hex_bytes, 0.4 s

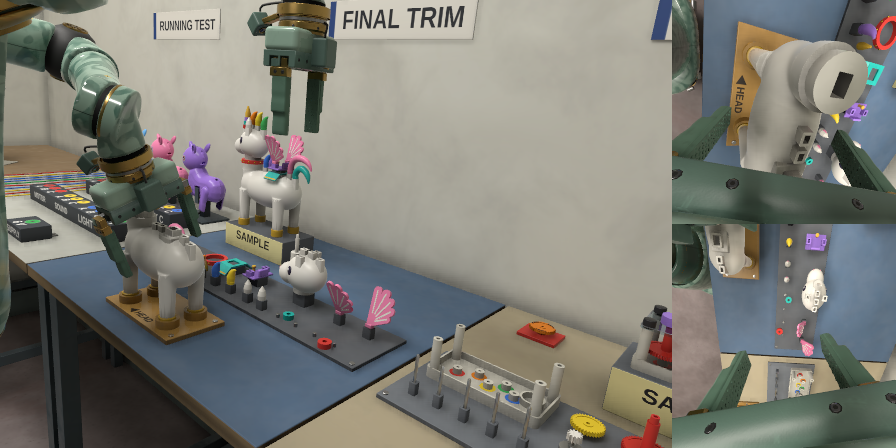R -49 52 718, 0 100 0, 43 0 90, 76. L -241 248 727, 24 94 26, 63 -35 70, 110. Base. Camera 355, 2 25 97, 100 -8 0

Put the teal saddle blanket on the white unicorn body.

6CD7D680D7F080EB154EB7FD8194E1800800800000800800800
